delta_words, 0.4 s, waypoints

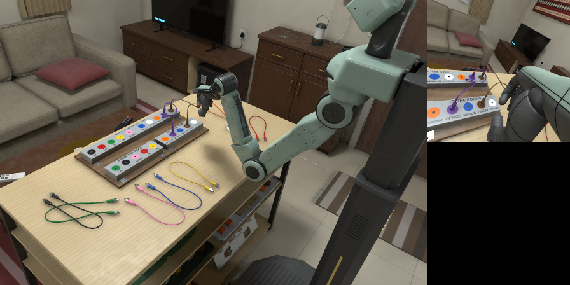R 5 740 1262, -20 97 10, -18 -14 97, 10, tips 22 35 128, 23 78 130, 8 52 89, -13 49 80. Base. Camera 931, 5 58 81, 100 -9 0

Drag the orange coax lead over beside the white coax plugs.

R right 14 up 14 away 144 tipnear 1 cw 12 close 1t500500500i500500500m500500500r500499499 B500500500
